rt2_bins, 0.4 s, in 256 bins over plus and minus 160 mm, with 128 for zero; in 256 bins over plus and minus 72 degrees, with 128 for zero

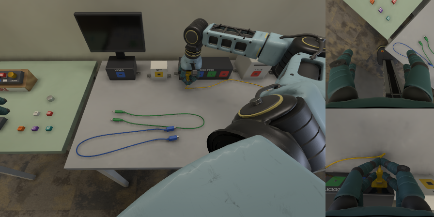R 412 -456 48, 0 -3 -100, 62 79 -2, 0, tips 19 -3 131, 19 6 132, -19 11 131, -19 -12 131. L 488 173 263, 0 0 -100, 0 -100 0, 112, tips 19 66 131, 19 -66 131, -19 -66 131, -19 66 131. Base. Head -40 55. Camera 108 -47 526, 44 -37 -82, -64 -77 0

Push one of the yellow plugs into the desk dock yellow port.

0 136 122 129 128 128 128 254 128 128 128 128 128 128 128 128 128 128 128 128 128 129 128 128 128 128 0 128 128 128 128 128 128 128 128 128 128 128 128 128 128 128 128 128
